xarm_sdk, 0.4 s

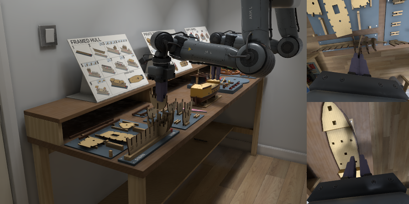R 302 -271 942, 0 1 -100, -100 1 0, 16. L 302 348 976, 0 0 -100, -33 -94 0, 4. Base. Camera -215 1296 1277, 48 -83 -28, -86 -50 -1
right.set_servo_cartesian([302.0, -270.9, 942.4, 180.0, 0.4, -90.5])
right.set_gripper_position(145)
left.set_servo_cartesian([302.3, 348.1, 976.2, -179.9, 0.0, -19.2])
left.set_gripper_position(39)
base.move(0.0, 0.0, 0.0)

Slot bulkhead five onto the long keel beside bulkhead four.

right.set_servo_cartesian([301.7, -271.1, 942.4, 179.9, 0.3, -90.5])
left.set_servo_cartesian([296.8, 383.7, 965.5, -179.8, 0.2, -4.1])
left.set_gripper_position(3)
base.move(0.0, 0.1, 0.0)
